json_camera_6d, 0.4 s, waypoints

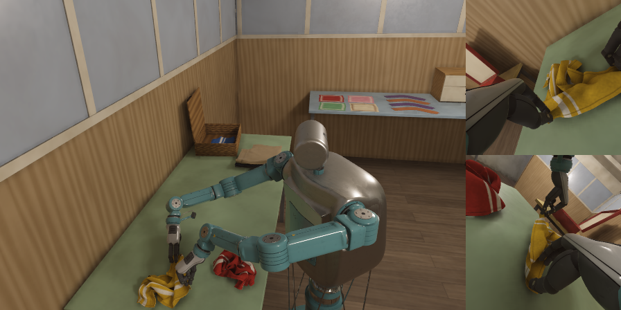R -244 437 1474, 2 97 25, -2 25 -97, 40, tips 15 19 125, 21 74 125, 4 74 125. L -168 476 1281, 4 90 43, 89 -22 39, 0, tips 15 -39 125, 17 -53 126, 6 -45 63. Base. Camera 1040, -3 -90 -43
{"right": {"position": [-0.244, 0.437, 1.474], "rotation": [1.000, -0.011, -0.027, -0.023, 0.250, -0.968], "gripper": 0.040, "thumb": [0.015, 0.019, 0.125], "index": [0.021, 0.074, 0.125], "middle": [0.004, 0.074, 0.125]}, "left": {"position": [-0.168, 0.476, 1.281], "rotation": [-0.451, -0.368, 0.813, 0.892, -0.225, 0.393], "gripper": 0.000, "thumb": [0.015, -0.039, 0.125], "index": [0.017, -0.053, 0.126], "middle": [0.006, -0.045, 0.063]}, "base": [0.000, 0.000, 0.000]}

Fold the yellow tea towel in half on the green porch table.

{"right": {"position": [-0.247, 0.443, 1.475], "rotation": [0.994, 0.034, -0.107, -0.112, 0.409, -0.906], "gripper": 0.043, "thumb": [0.015, 0.016, 0.125], "index": [0.021, 0.074, 0.125], "middle": [0.004, 0.074, 0.125]}, "left": {"position": [-0.168, 0.476, 1.281], "rotation": [-0.451, -0.368, 0.813, 0.892, -0.225, 0.393], "gripper": 0.000, "thumb": [0.020, -0.077, 0.103], "index": [0.025, -0.013, 0.101], "middle": [0.006, -0.045, 0.063]}, "base": [0.000, 0.000, 0.000]}
